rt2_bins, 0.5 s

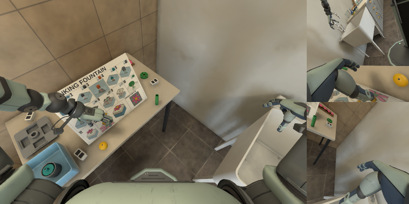R 341 -445 260, 0 0 -100, 100 0 0, 81, tips 13 -11 103, 20 89 104, 5 90 105, -8 34 56. L 360 237 148, 1 1 -100, -9 100 1, 70, tips 13 2 105, 20 -80 105, 5 -81 105, -8 -34 55. Base. Head 0 57. Camera 123 0 702, 54 0 -84, 0 -100 0

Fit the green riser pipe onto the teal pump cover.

0 128 128 128 128 128 128 0 128 128 128 128 128 128 128 128 128 128 128 128 186 52 133 127 128 172 32 128 128 128 128 128 128 128 128 128 128 128 128 128 128 128 128 128
